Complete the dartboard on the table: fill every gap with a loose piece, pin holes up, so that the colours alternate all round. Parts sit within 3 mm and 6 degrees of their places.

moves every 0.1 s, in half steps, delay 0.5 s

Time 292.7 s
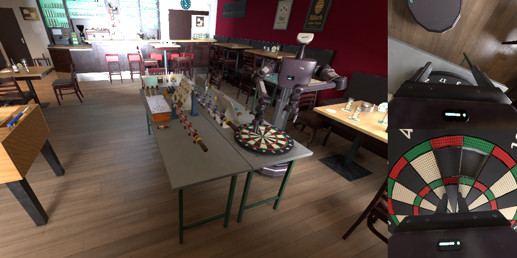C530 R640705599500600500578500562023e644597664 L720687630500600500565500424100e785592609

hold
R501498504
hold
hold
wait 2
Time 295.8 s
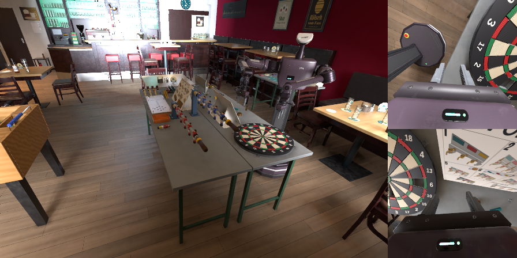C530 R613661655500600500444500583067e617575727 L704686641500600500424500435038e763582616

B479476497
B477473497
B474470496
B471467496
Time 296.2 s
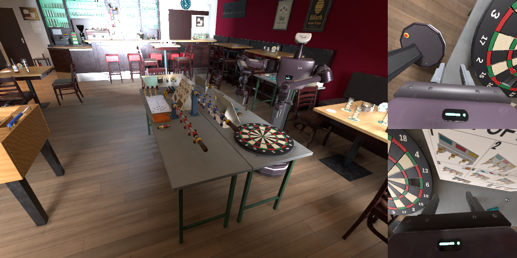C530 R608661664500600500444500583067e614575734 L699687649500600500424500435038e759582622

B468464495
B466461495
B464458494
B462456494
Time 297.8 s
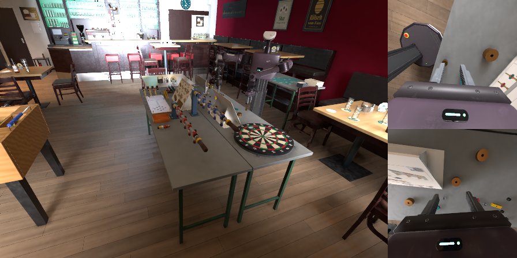C530 R561661759500600500450500586067e570575830 L651686739500600500420500440038e708582709

B452446493
B454447493
B455448493
B456450493
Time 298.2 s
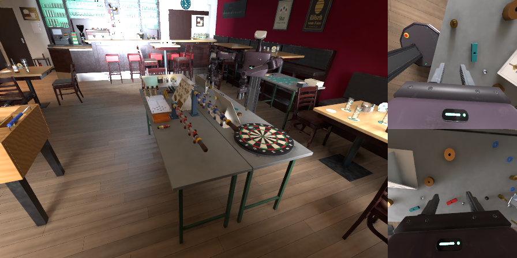C530 R545661796500600500452500588067e557575863 L634686773500600500418500442038e693582738

B457452493
B459453494
B461455495
B464458495
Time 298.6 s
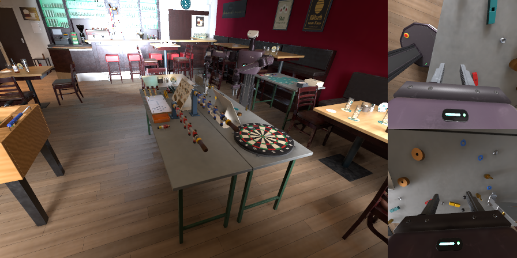C530 R533661824500600500453500589067e546574894 L622686800500600500417500444038e678582767

B466461494
B468463495
B470466496
B473469496
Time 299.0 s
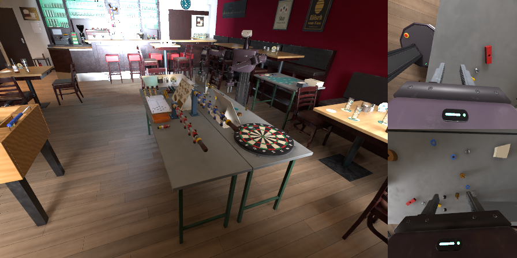C530 R521661856500600500455500589067e536574923 L609686830500600500416500445038e666582793

B476472496
B479476497
B482479498
B485483498
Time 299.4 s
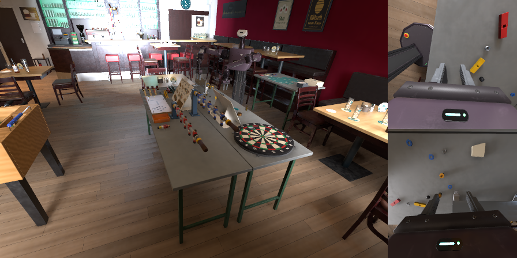C530 R514661875501600500456500590067e528574945 L601686848500600500415500447038e657582814

B488486498
B491490498
B494494499
hold
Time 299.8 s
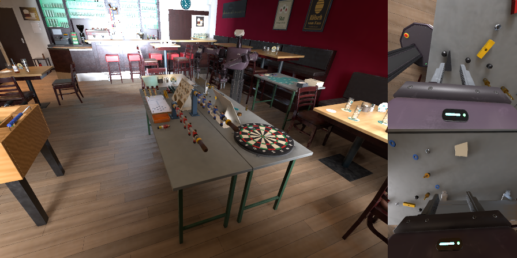C530 R508661891501600500457500590067e524574960 L596686862500600500415500447038e651582827

hold
hold
hold
hold
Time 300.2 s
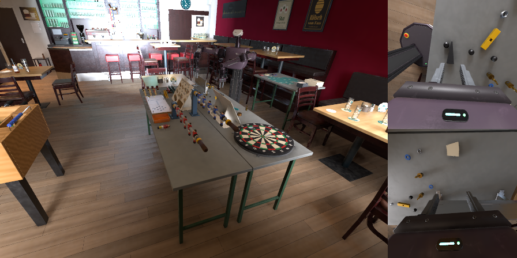C530 R506661898501600500458500591067e522574967 L593686869500600500415500448038e648582833

hold
hold
hold
hold
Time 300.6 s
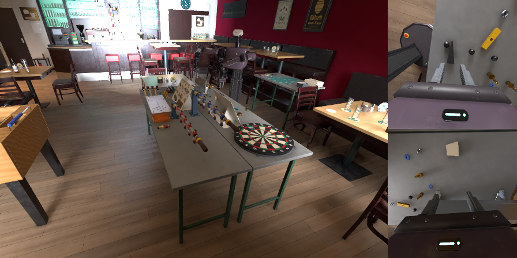C530 R506661897500600500458500591067e522574967 L594687868500600500415500448038e648582833

R483518493 L506502501
R458540486 L507506505
R432562475 L505518505
R411576464e489514410 L504528503
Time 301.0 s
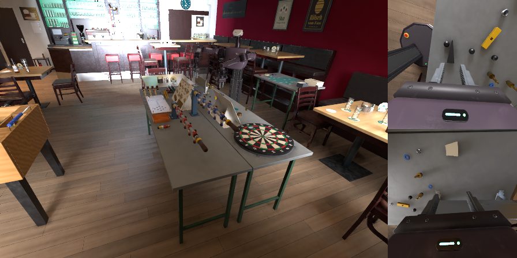C530 R506661897500600500458500591067e522575967 L593686869500600500415500448038e648582833

R403582463e492542407 L504528499
R409582464e497564402 L504522499
R439572476e503564421 L504514503
R471560490e506554448
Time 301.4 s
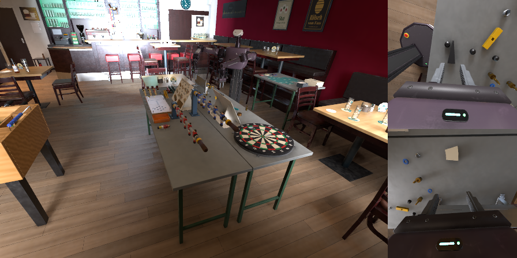C530 R494672893501600501458500591067e521574959 L594689870500600500415500448038e648583834

R490540498e508534471
R500522502 L504498501
R504508501
R504500501500500502500
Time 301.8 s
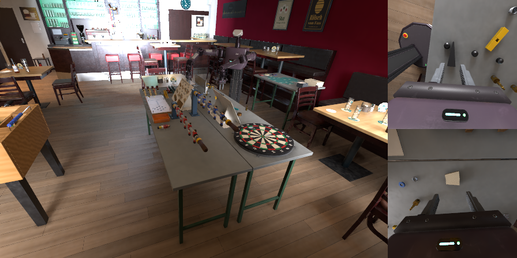C530 R477689886501600501458500591067e520585940 L594694869500600500415500448038e647586834

hold
hold
hold
hold
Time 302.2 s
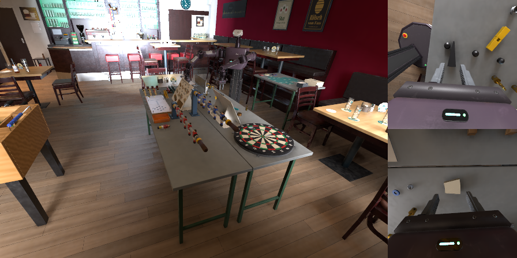C530 R477694886501600500458500591067e520589937 L594694869500600500415500448038e647587834

hold
R504496501
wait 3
R504524503 L502524502
R504550503 L503550505500500502500
R504562503 L504562503
R504558501 L502560500
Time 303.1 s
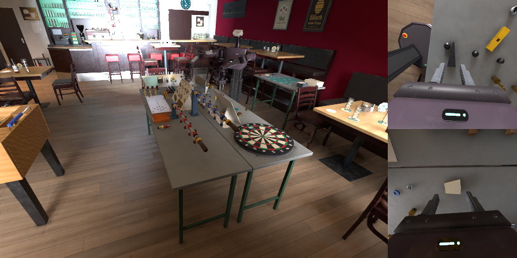C530 R477694886500600500458500591067e520589937 L594694869500600500415500448038e647587834

R506544501 L502544500
R504524501 L502526500
R504508503 L504512501
R504500503 Le495500505
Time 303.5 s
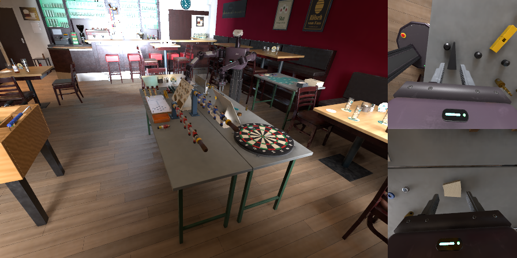C530 R477703886500600500458500591067e521594934 L594703870500600500415500448038e646593835

hold
hold
R504498503500502500460 L504498501500500500463
R504496503500500500460
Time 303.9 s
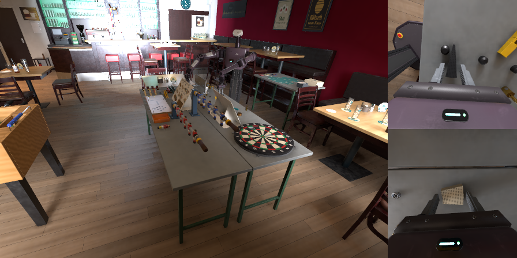C530 R477710886500600500458500591067e523599931 L594710870500600500415500448038e645598837

R504496503500500500460 L502498500
hold
R504496501500500500460
R504496501500500500490
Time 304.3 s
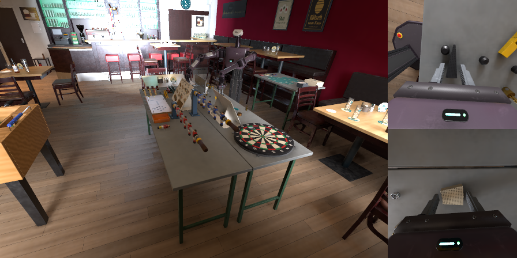C530 R477710886500600500458500591067e523599931 L594710870500600500415500448038e645597837

R504498501500500500490
R504498501500500502490
hold
R504498503500500500500
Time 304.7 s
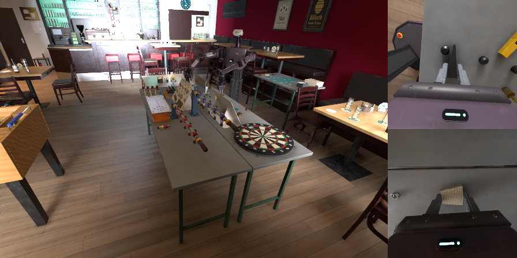C530 R477710886500600500458500591053e523599931 L594710869500600500415500448023e645597837

hold
hold
hold
R504476503 L502478500
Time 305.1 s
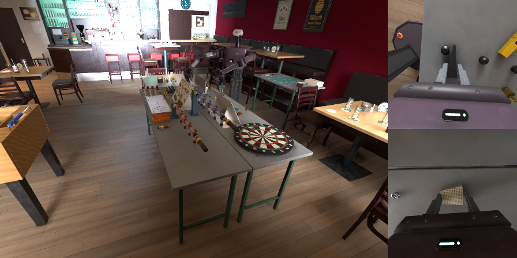C530 R477710886500600500458500591053e523599931 L594710870500600500415500448023e645597837

R504450503 L502452500
R502420500 L504422501
R506404499 L504406499500504500500e511442486
R525412488 L500414478500518500500e514436489
R546434474 L495436452500538500500e514444492
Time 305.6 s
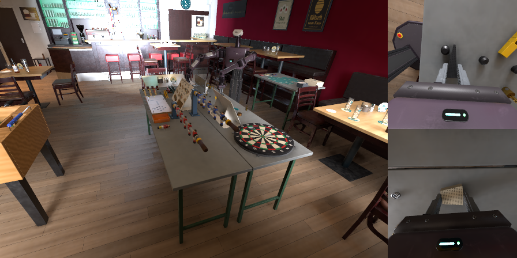C530 R477710886500600500458500591053e522598932 L594710870500600500415500448023e645596837

R568464452500498500500 L491466419500562500500e516454493
R590488436500496500500 L488490394500580500500e511460498
R599498432502496500500 L486498381500590500500
R599498432500496500500 L486498381500592500500
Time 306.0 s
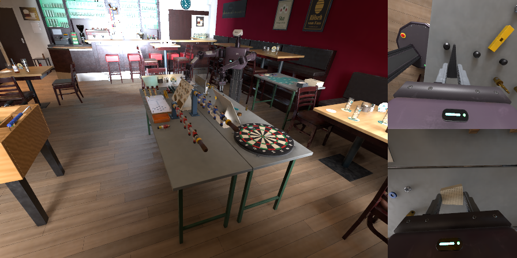C530 R477693886500600500458500591053e520588939 L594693869499600500413499451023e649584833

R600498436500496498500 L486498385500592502500
R600498436500496498500e515502442 L485498387500592502500e491512502
R600498434498496500500e520502437 L486496391498588502500e492538498
R599498432498496500500e523502433 L491500400498580502500e490544500
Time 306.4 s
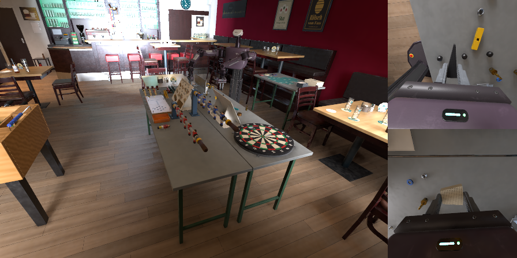C530 R496686872499600500456499590053e520586936 L591687846500600500400500508023e652574832

R598498434500496500500e530508428 L495500432500554502500e487534506
R598498436500496500500 L498498467500528500500e487518506
R598498436 L500496490498512500500e489510506
R594498437500498500500
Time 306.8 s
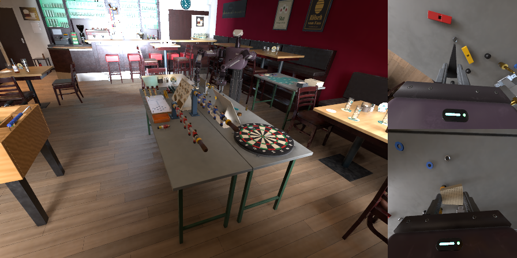C530 R515686860500600500454500589053e523586925 L588686824500600501422500563023e651576832

R577498452500496500500
R554496466
R525498485
hold
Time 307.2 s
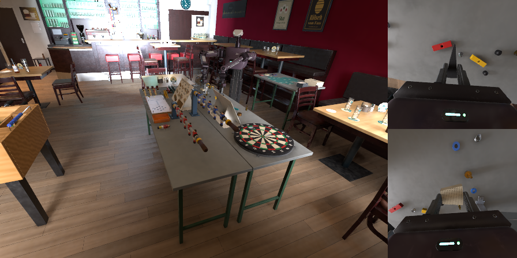C530 R536686844500600500451500587053e531587910 L586686810500600501448499586023e650579833

R502498502 L501498504500502500500
R502498502
hold
hold
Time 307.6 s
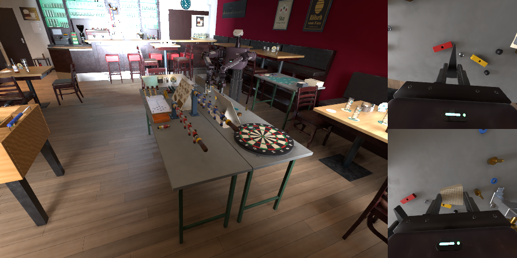C530 R551686834500600500450500586053e537589901 L586686810500600500449500586023e649579833

hold
L506500501
R500500502
hold
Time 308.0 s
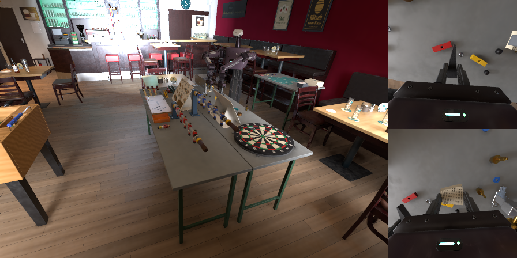C530 R550686834500600500450500586053e537589902 L586686811500600500450500586023e649579833

hold
hold
B501501500
B502504499
B505508499
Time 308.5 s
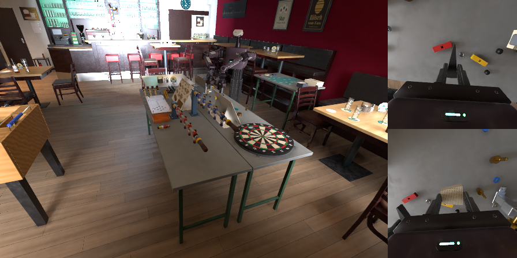C530 R550687834500600500450500586053e537589902 L586687811500600500450500586023e650579833

B507512499
L506500499 B510516499
R504498499 B512520498
B515524497
B517527497
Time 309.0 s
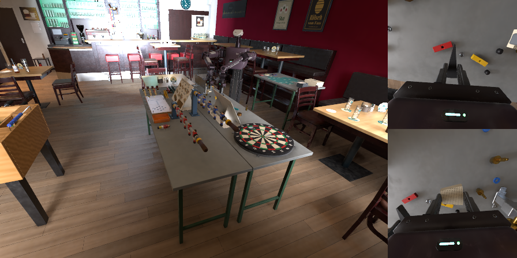C530 R551687833500600500450500587053e538589900 L587686810500600500450500587023e650579831

B519530497
B521534496
B523538495
B525541495
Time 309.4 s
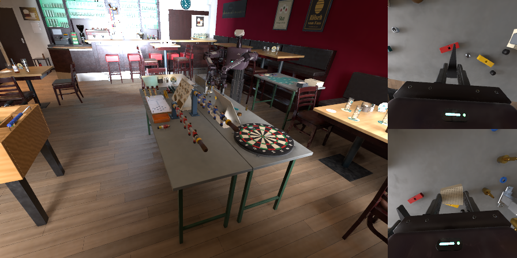C530 R554687826500600500450500587053e543589892 L590687802500600500450500587023e655580822

B527544496
B529546495
B531549494
B532552494
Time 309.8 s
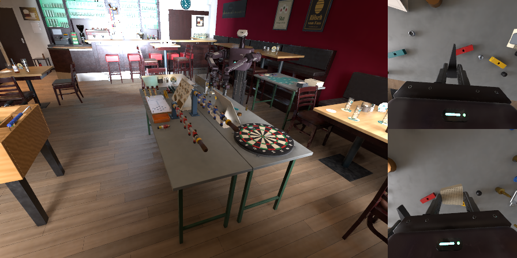C530 R562687810500600500452500587053e550589878 L597687786500600500451500587023e661579807

B533554494
B534555494
L504498501 B536557494
B537559494
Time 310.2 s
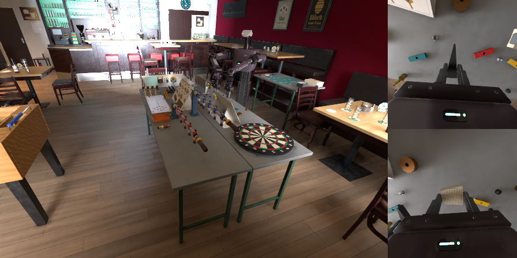C530 R570687793500600500453500588053e561589858 L605687769500600500453500588023e671579786

B537561493
B538562493
B538562493
B539562494
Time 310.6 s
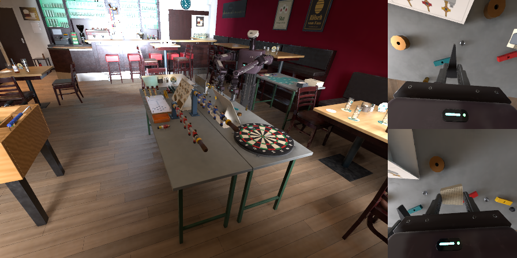C530 R582687767500600500455500589053e573589835 L617687741500600500454500589023e682579760

B539562493
B539563493
B539563493
B539562493
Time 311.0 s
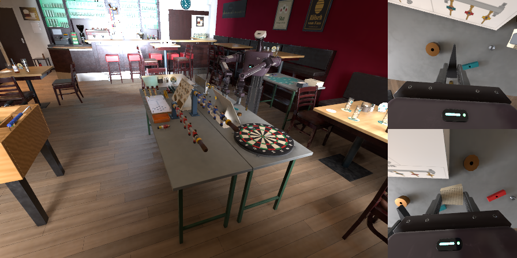C530 R593687743500600500456500590053e586589808 L627687717500600500456500590023e693580731

B538561493
B537560493
B536559494
B535557494
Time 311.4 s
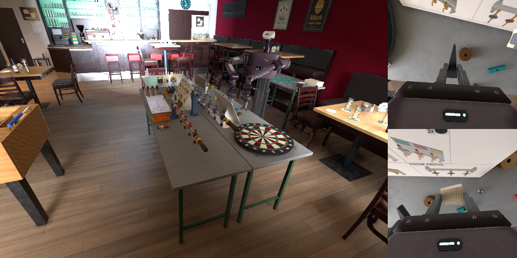C530 R604687716500600500458500591053e599589781 L637687689500600500458500591023e704580701

B534555494
B533553494
B532551494
B531549494
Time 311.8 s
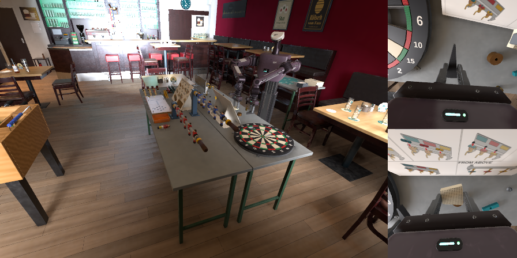C530 R614687689500600500460500592053e610589754 L647687661500600500460500592023e714579673

B529546495
B526543496
B524540496
B523537495
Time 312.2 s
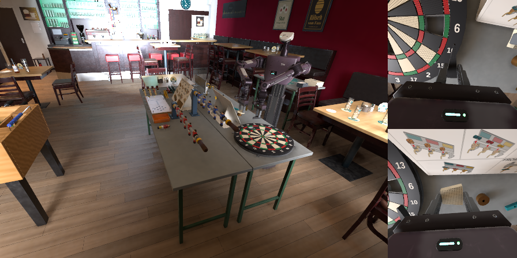C530 R623687664500600500462500592053e620589730 L656687636500600500462500592023e722579647

B521534496
B519531497
B517527497
B514523497
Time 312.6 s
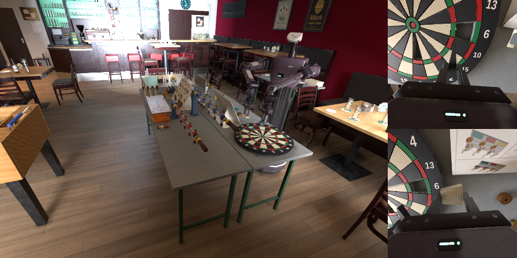C530 R630687644500600500463500593053e628589711 L662687615500600500463500593023e729579626

B511519498
B509515498
B507511499
B505507499
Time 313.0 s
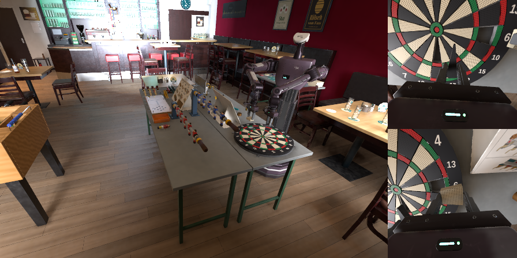C530 R635687629500600500464500593053e633589697 L667687600500600500464500593023e733579611

hold
hold
hold
hold
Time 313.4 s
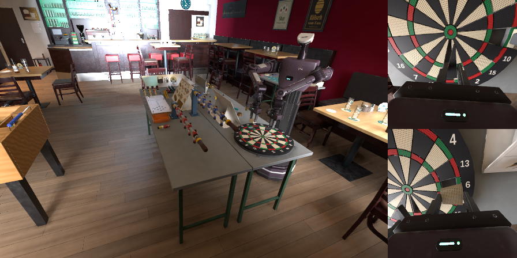C530 R638687621500600500465500594053e636589690 L670687592500600500465500594023e736579603

hold
hold
hold
hold
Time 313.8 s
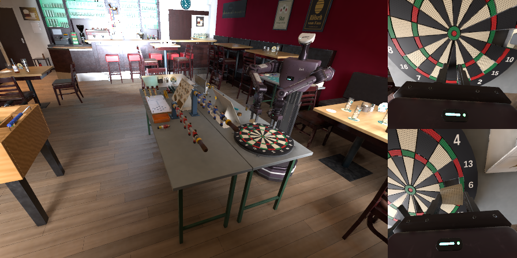C530 R638687620500600500465500594053e636589689 L669687591500600500465500594023e736579602

hold
R504518501 L504516501
R504538499 L504538499e493548505
R504548499 L503548496e493560507
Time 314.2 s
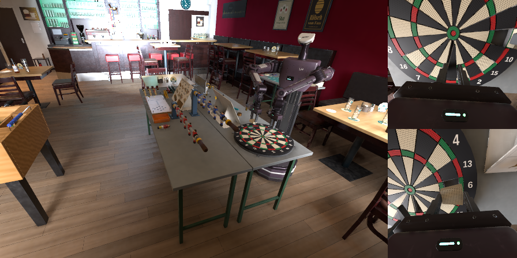C530 R638687620500600500465500594053e636589689 L669687591500600500465500594023e736580602

R502546498 L503546496e492554511
R504534501 L504534501
R504518503 L506520503
R503506505 L504506503
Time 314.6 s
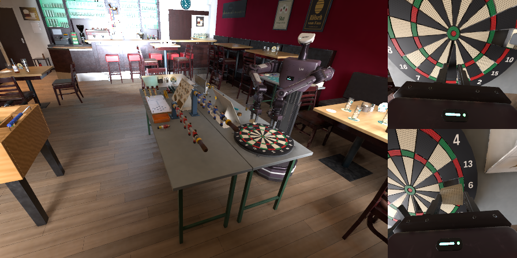C530 R638690620500600500465500594053e637591688 L670689591500600500465500594023e735584602

R502500502
hold
hold
R502504500 L504504501500498500500
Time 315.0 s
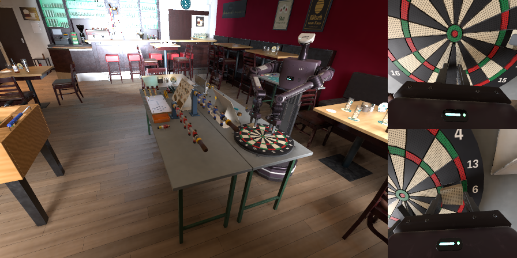C530 R638699620500600500465500594053e639595686 L670699590500600500465500594023e734591603

R504508501 L504508501
R504514503 L504514501
R502516502 L504518501
R502518500 L504518501e496532511
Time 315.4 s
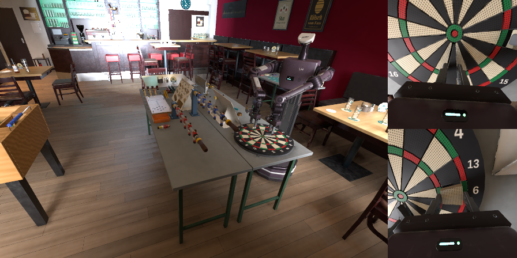C530 R638699620500600500465500594053e639596686 L669699591500600500465500594023e734591604

R502514500 L504514501
R504508501 L504510501
hold
hold
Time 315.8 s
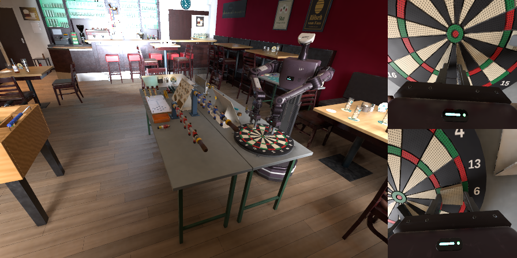C530 R638703620500600500465500594053e639598686 L670703591500600500464500593023e734594605

hold
hold
hold
L504496503
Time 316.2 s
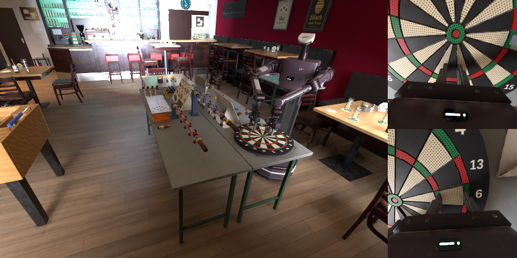C530 R638705620500600500465500594053e640599685 L669705591500600500464500593023e734597605

hold
hold
hold
R502498502500500500511 L504498501500500500511
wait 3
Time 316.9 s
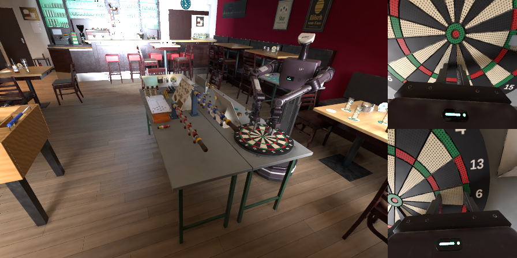C530 R638705620500600500465500594053e640599685 L669705591500600500464500593023e734597605

hold
hold
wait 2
R503470505500500500515 L508472502500500500515
R501440515 L518442501500502500500
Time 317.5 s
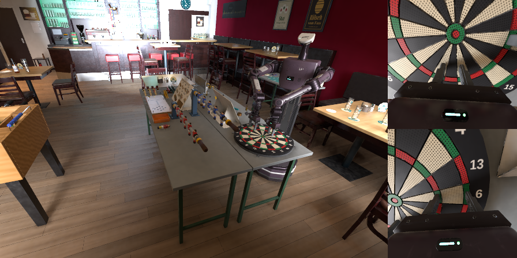C530 R638705620500600500465500594064e640599685 L669705591500600500464500593034e733597605

R493414546500498502500 L551416502500510500500e562454443
R489404579500494502500 L583404504500516500500e588448423
R488418583 L585418502500516502500
R490448573500496498500 L573446504500514500500
R494476544 L544476502500510498500
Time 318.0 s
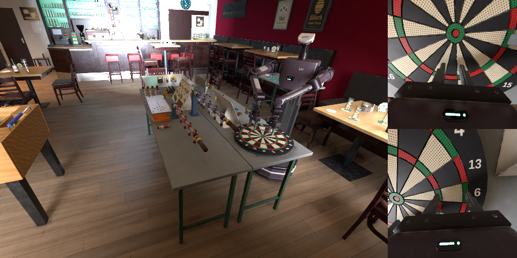C530 R638699621500600500465500594064e638595688 L671699590500600500465500594034e736592602

R497492516 L516494499
R500500502502500500500
hold
R504498501
